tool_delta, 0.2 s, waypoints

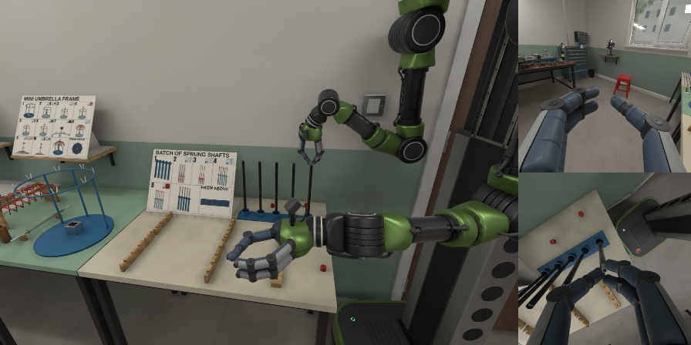R 197 360 931, 8 100 -3, 82 -8 -56, 0, tips 0 -8 145, 12 8 147, -12 4 145. L -40 320 348, -87 8 -48, -48 3 88, 16, tips 0 17 146, 12 -16 147, -12 -16 146. Base. Camera 1364, -1 40 92, 100 2 0

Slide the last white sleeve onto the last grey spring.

R500500500t500498500i500501500m500502500 L500500500500500500501t500500500i500500500m500501500 B500500500
